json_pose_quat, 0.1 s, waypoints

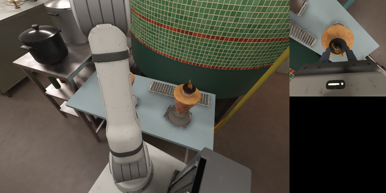R 373 -383 1098, 0 0 -100, 61 79 0, 50. Base. Head -61 50. Camera -39 83 1587, 31 -56 -77, -88 -48 0
{"arm": {"position": [0.373, -0.383, 1.098], "rotation": [0.000, 0.321, 0.947, 0.000], "gripper": 0.050}, "base": [0.000, 0.000, 0.000], "head": [-1.066, 0.881]}

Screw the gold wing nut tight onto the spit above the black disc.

{"arm": {"position": [0.373, -0.383, 1.104], "rotation": [0.001, 0.327, 0.945, 0.000]}, "base": [0.000, 0.000, -0.001], "head": [-1.064, 0.881]}
